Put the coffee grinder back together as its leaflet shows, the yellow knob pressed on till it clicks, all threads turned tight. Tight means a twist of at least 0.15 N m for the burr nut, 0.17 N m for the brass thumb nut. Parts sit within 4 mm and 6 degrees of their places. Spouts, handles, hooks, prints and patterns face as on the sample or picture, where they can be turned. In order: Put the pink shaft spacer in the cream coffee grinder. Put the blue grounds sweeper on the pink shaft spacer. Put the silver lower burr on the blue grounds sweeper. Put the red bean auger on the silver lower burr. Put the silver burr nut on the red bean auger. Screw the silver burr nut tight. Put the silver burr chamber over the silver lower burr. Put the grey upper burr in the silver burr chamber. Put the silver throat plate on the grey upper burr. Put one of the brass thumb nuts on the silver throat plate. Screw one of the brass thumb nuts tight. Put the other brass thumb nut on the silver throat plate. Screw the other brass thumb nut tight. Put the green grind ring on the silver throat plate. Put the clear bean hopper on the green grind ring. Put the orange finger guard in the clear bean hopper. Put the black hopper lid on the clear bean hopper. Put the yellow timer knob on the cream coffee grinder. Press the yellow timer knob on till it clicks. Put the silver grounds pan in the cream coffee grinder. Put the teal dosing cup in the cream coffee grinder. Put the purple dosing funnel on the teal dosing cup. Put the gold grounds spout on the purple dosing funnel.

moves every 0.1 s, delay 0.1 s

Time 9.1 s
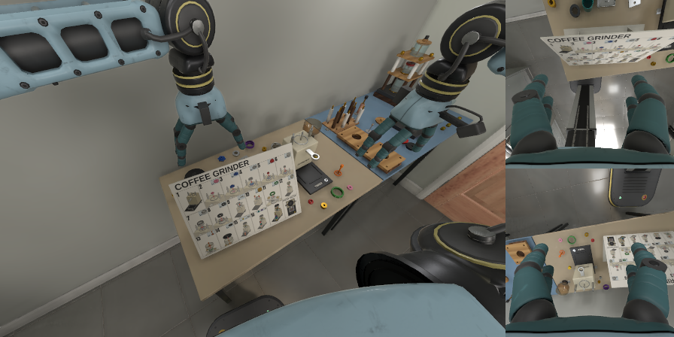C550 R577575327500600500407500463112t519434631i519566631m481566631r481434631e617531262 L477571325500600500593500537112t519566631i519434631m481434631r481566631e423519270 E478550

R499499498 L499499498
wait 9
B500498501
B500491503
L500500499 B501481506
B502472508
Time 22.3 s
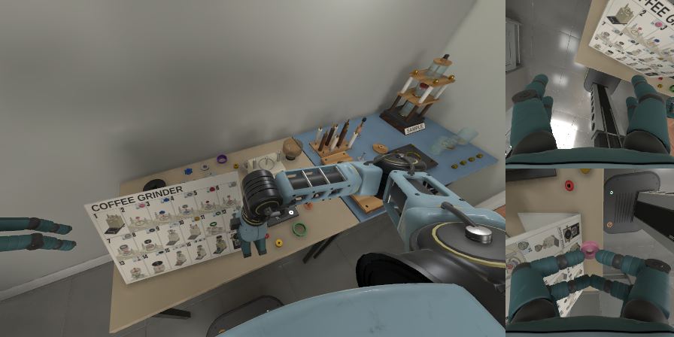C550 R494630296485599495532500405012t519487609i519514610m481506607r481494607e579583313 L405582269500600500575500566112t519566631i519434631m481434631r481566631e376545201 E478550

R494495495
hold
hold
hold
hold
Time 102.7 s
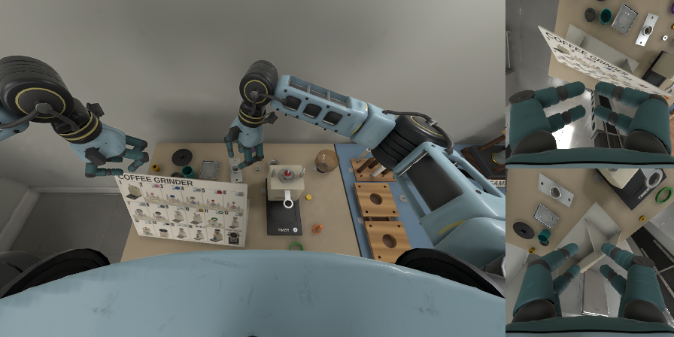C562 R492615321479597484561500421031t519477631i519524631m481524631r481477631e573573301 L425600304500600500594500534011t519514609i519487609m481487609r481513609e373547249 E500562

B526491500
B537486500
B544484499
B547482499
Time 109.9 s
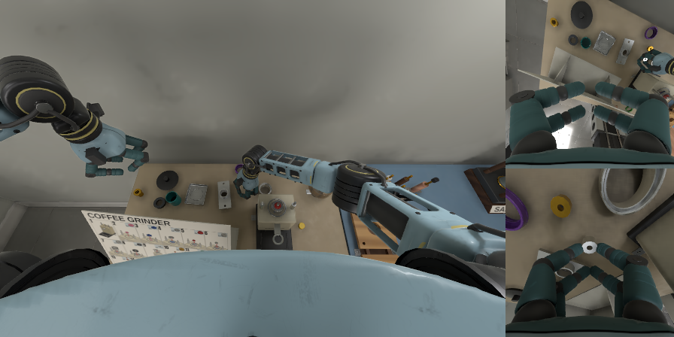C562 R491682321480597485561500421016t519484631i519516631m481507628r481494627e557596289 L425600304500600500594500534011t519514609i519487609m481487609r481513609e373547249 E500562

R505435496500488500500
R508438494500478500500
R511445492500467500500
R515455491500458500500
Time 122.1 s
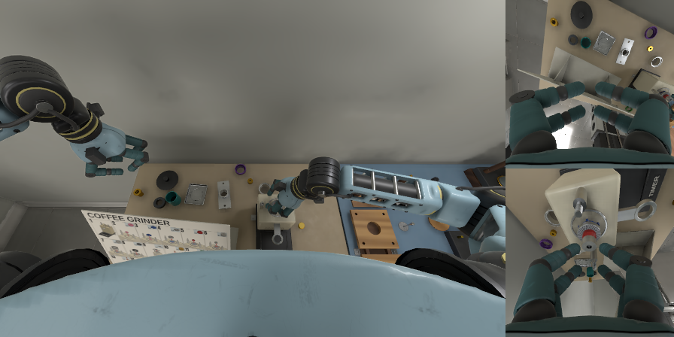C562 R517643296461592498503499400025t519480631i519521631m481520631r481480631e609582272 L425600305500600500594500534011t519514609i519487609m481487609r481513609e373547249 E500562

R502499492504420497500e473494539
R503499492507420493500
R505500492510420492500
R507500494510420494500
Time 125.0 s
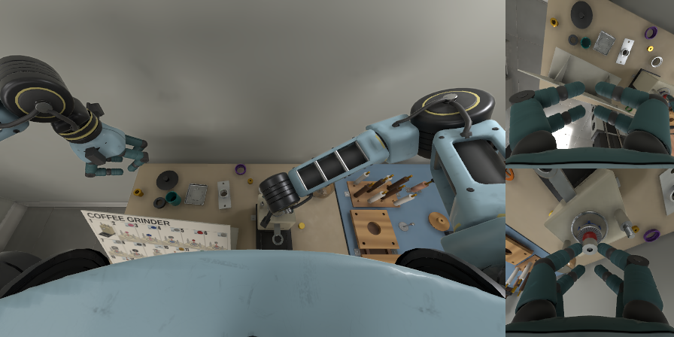C562 R523645300517595527416500554018t519484632i519518632m481514631r481486631e581561303 L425600305500600500594500534011t519514609i519487609m481487609r481513609e373547249 E500562

Rt500508497i500490496m500493497r500508497
Rt500513496i500485494m500487494r500513494
Rt500513495i500483493m500487494r500513494
hold
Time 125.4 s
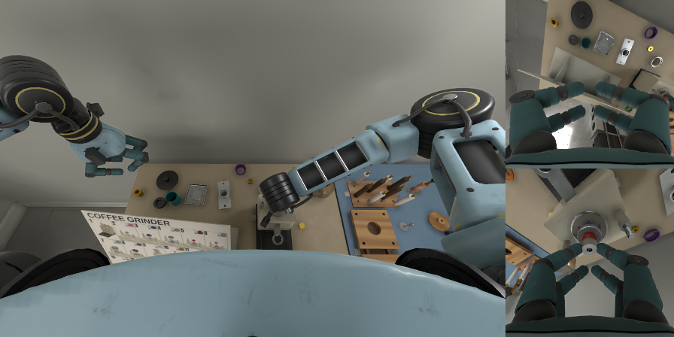C562 R523645300517595527416500554016t519484631i519516631m481508628r481493628e581561303 L425600305500600500594500534011t519514609i519487609m481487609r481513609e373547249 E500562

Rt500512496r500507497
R500500499500501500500
R501499499500506500500
R501499498501513499500
R502499497503531497500
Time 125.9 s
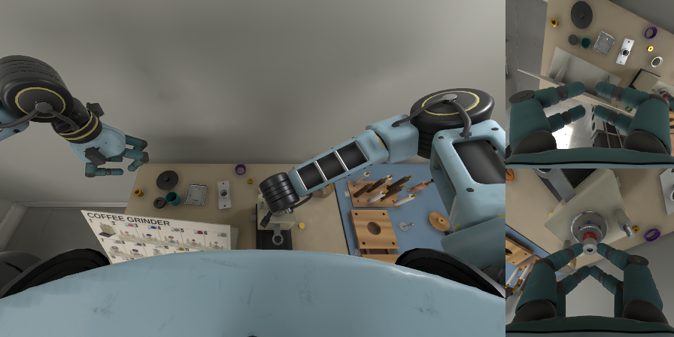C562 R523645300517595527416500555016t519485631i519516631m481506628r481494628e581561303 L425600305500600500594500534011t519514609i519487609m481487609r481513609e373547249 E500562

R503499495504550495500
R503499493504566494500
R502499492503575494500
R501499492502579494500
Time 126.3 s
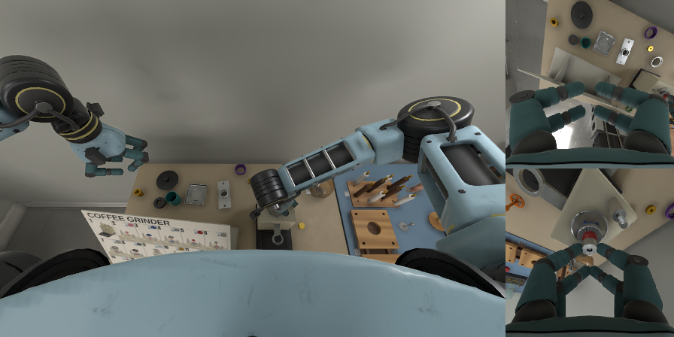C562 R524644299531593519446501584015t519484631i519516631m481506628r481494628e577566303 L425600305500600500594500534011t519514609i519487609m481487609r481513609e373547249 E500562

R500499491501581495500
R499500491501581499500e514524486
R498500492503580504500
R497501492506579508500
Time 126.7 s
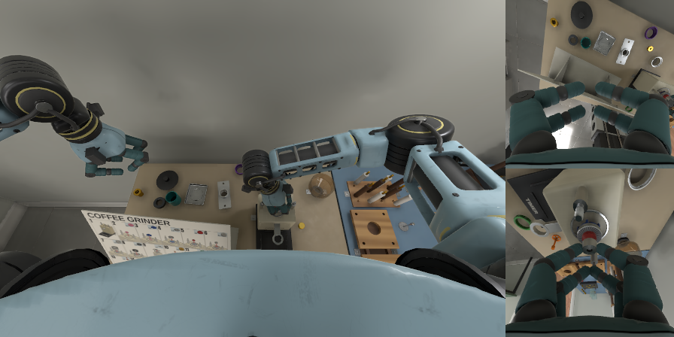C562 R524644296539591489527500596015t518484631i519516631m481506628r481494628e576574300 L425600305500600500594500534011t519514609i519487609m481487609r481513609e373547249 E500562

R497501492510579509500
R495501494510580507500
R493501496508580504500
R492500499502581502500
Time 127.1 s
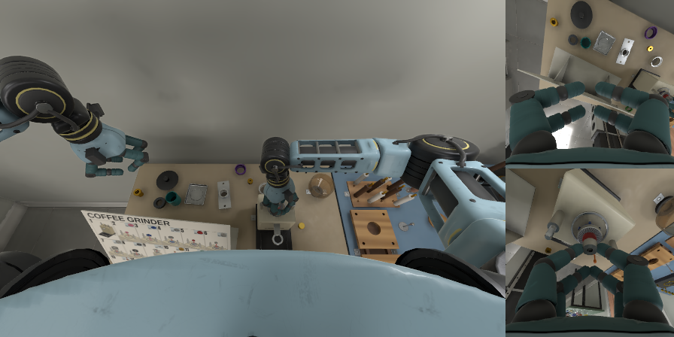C562 R522645293514595473590499544015t518485631i519516631m481506628r481494628e588579293 L425600304500600500594500534011t519514609i519487609m481487609r481513609e373547249 E500562

R492499501497581501500
R494499504491580504500
R496498505488579507500
R497498506490579509500
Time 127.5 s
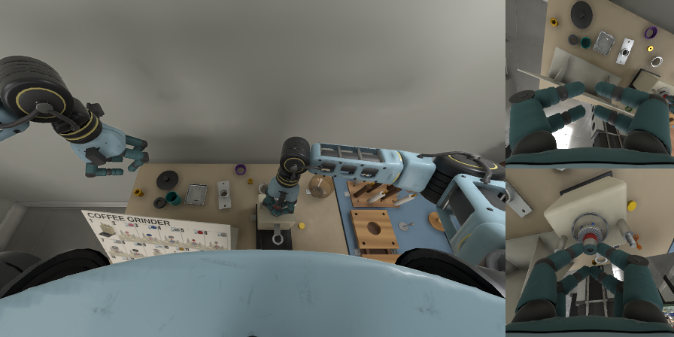C562 R519645293487595473592501461015t518485631i519517631m481506628r481494628e598581285 L425600305500600500594500534011t519514609i519487609m481487609r481513609e373547249 E500562

R498499507493579507500
R500499506497580505500
R500499506498580503500
R502500506499580501500
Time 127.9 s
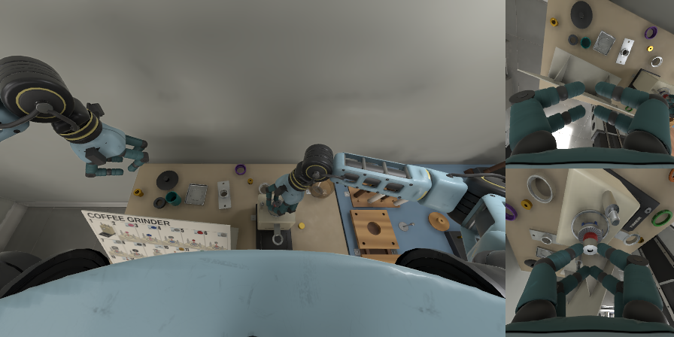C562 R517645296462592488532501405015t518485631i519517631m481506628r481494628e608583273 L425600305500600500594500534011t519514609i519487609m481487609r481513609e373547249 E500562

R502500506499578501500
R503499505499569498500e489524486
R502499504498557496500e482525496
R502500503497538495500
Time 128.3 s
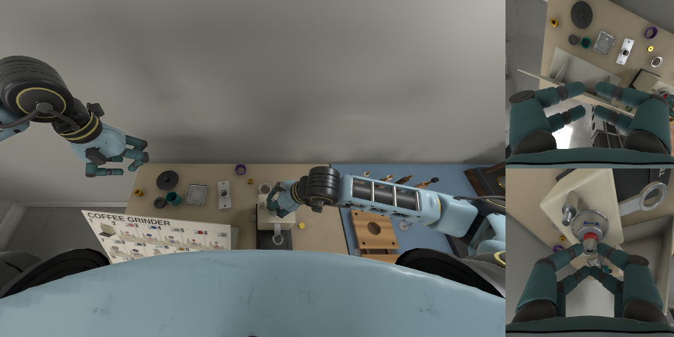C562 R517645299465592518452499412015t518485631i519517631m481506628r481494628e609587265 L425600305500600500594500534011t519514609i519487609m481487609r481513609e373547249 E500562

R501500501498521497500
hold
hold
hold
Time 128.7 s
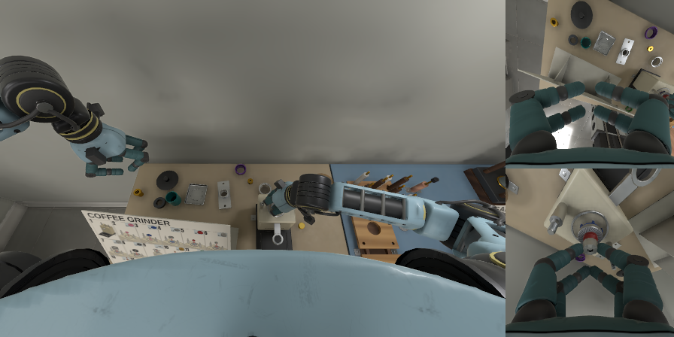C562 R518645300476593526427500432015t518485631i519517631m481506628r481494628e605592265 L425600305500600500594500534011t519514609i519487609m481487609r481513609e373547249 E500562

hold
Rt500509497i499486495m500494498r500506498
Rt500503499i500495498m500498499r500502499
Rt500499500i500501500m500501500r500499500
Rt500497500i500503500m500503500r500497500
Rt500496500i500505500m500505500r500495500
Rt500495500i500505500m500509502r500491502
Rt500497500i500502500m500509502r500490502
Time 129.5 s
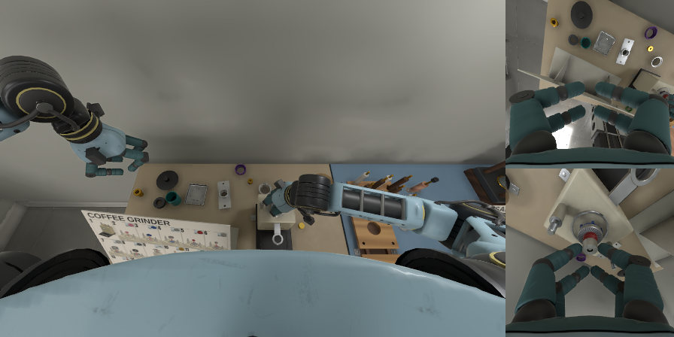C562 R518645300476594526426500432022t518482631i519520631m481509628r481491628e605592265 L425600305500600500594500534011t519514609i519487609m481487609r481513609e373547249 E500562

Rt500499500i500499500m500508502r500492502
hold
R500498499m500503501r500497501
R500496499500497500500m500502501
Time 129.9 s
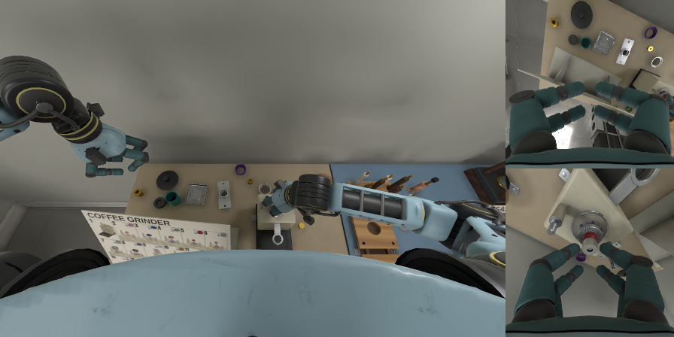C562 R518645300476594526426500432026t518479631i519521631m481519630r481481630e605592265 L425600305500600500594500534011t519514609i519487609m481487609r481513609e373547249 E500562

R500494498501483501500
R499493496502465502500r500499500
R499494494502446504500
R499495492502433504500
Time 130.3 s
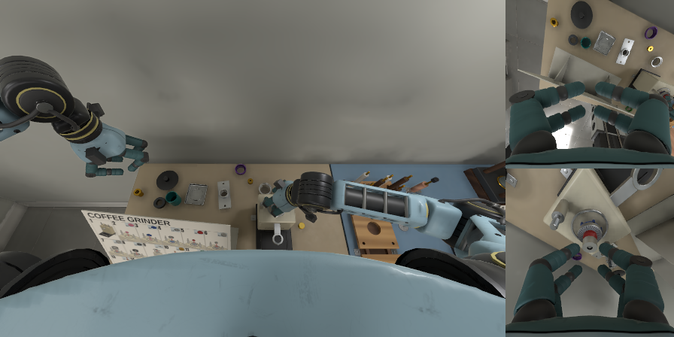C562 R518644299472593523436500423026t518479631i519521631m481520631r481480631e607590266 L425600305500600500594500534011t519514609i519487609m481487609r481513609e373547249 E500562

R501497492501425505500
R501497493501422505500
R501498493501421503500
R501498493502421498500
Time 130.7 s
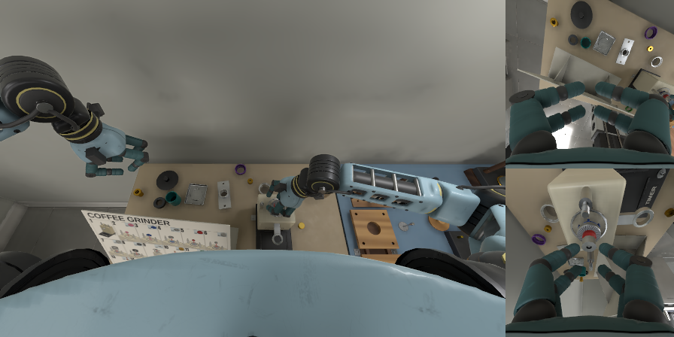C562 R517643296461592498505500400026t518479631i519521631m481520631r481480631e609583270 L425600305500600500594500534011t519514609i519487609m481487609r481513609e373547249 E500562

R503499492506421494500
R504500492509420492500
R506500493510420493500e467493537
R508500495509420495500
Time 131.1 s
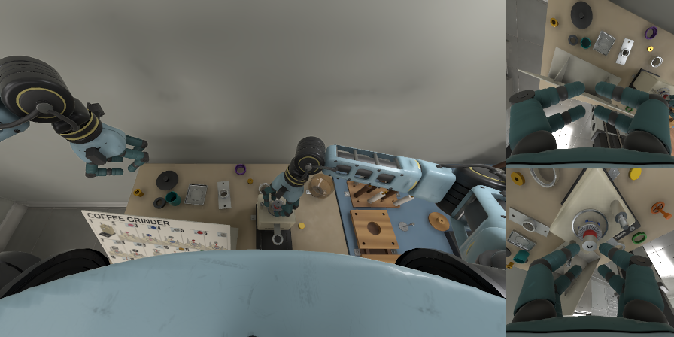C562 R518643294477594475577502437026t518479631i519521631m481520631r481480631e602582281 L425600305500600500594500534011t519514609i519487609m481487609r481513609e373547249 E500562

R510499497504419497500
R510499500498419498500
R509498503492420496500
R507498505488421493500
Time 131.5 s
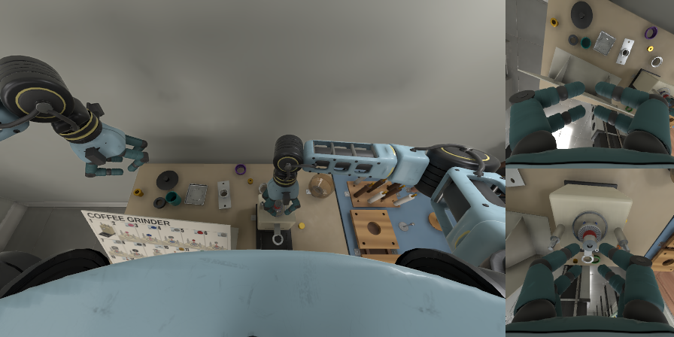C562 R521643293505596473599500517026t518479631i519521631m481520631r481480631e592579291 L425600305500600500594500534011t519514609i519487609m481487609r481513609e373547249 E500562

R505498506490422491500
R503498506493421492500e459478525
R502498507497421495500e467472522
R503499507499420498500
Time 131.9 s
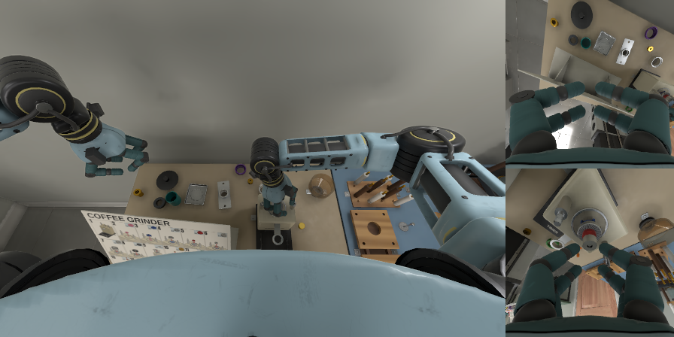C562 R524643294533592480553499585026t518479631i519521631m481520631r481480631e580576298 L425600304500600500594500534011t519514609i519487609m481487609r481513609e373547249 E500562

R502499506500420499500
R501499506500421500500
R499501506498424503500e509478504
R498504506494430507500e523479499
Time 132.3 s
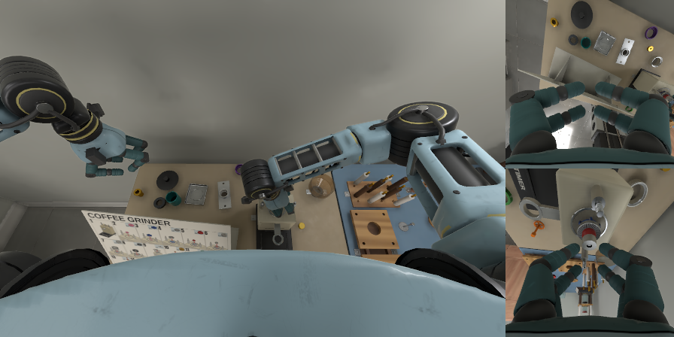C562 R524642298539591512471499596026t518479631i519521631m481520631r481480631e574567303 L425600304500600500594500534011t519514609i519487609m481487609r481513609e373547249 E500562

R499506504493446507500
R500507502495465505500
R500505500497481503500
hold
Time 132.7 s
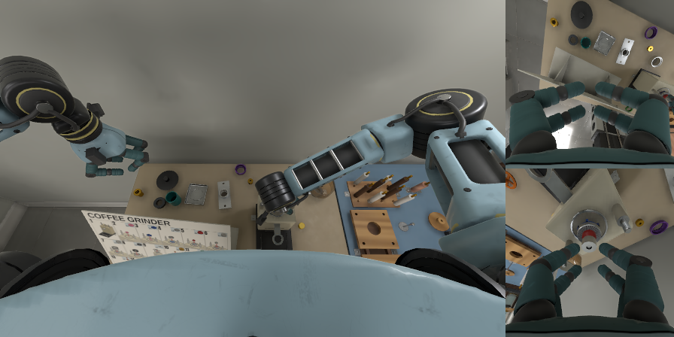C562 R523644300520594526420500560026t518479631i519521631m481520631r481480631e579561303 L425600305500600500594500534011t519514609i519487609m481487609r481513609e373547249 E500562

R500501499
hold
hold
hold
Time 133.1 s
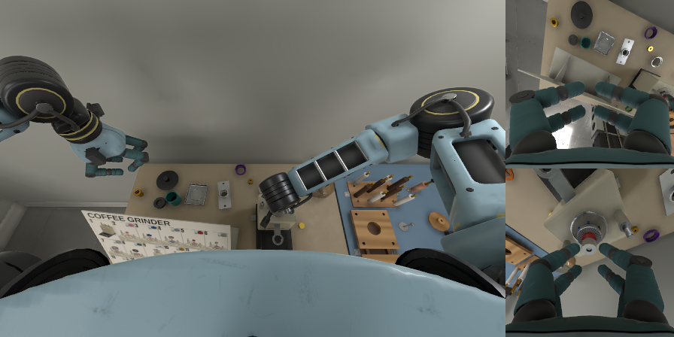C562 R523645300517595527415500553026t518479631i519521631m481520631r481480631e581561303 L425600304500600500594500534011t519514609i519487609m481487609r481513609e373547249 E500562

Rt500506500i500495500m500495500r500510500
hold
Rt500506500i500495500m500494500r500505500
Rt500501499i500499500m500494500r500503500
Rt500503499i500497499m500498499
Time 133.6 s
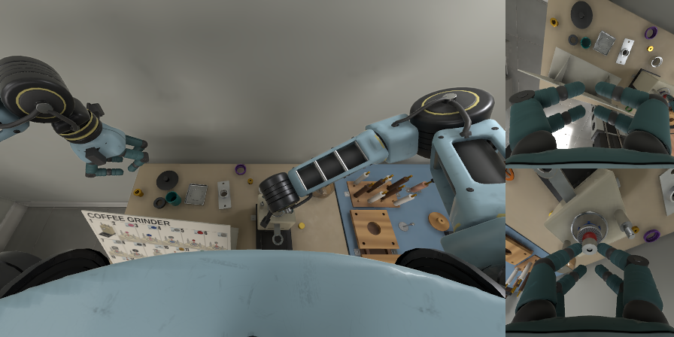C562 R523645300517595526416500554019t518483632i519518632m481514631r481488631e581561303 L425600305500600500594500534011t519514609i519487609m481487609r481513609e373547249 E500562

Rt500507497i500491497m500493497r500508497
Rt500512496i500485494m500488494r500513494
Rt500513495i500483493m500487494r500514493
Ri500483493
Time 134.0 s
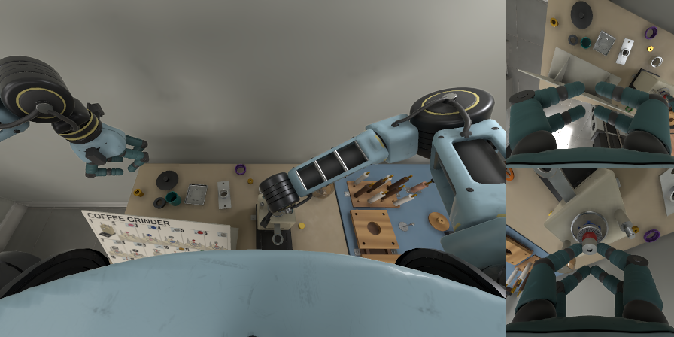C562 R523645300517595527416500554016t518484631i519516631m481507628r481495628e580561303 L425600305500600500594500534011t519514609i519487609m481487609r481513609e373547249 E500562

Rr500508496
R500499499501503500500
R501499498501509500500
R502499497502522499500
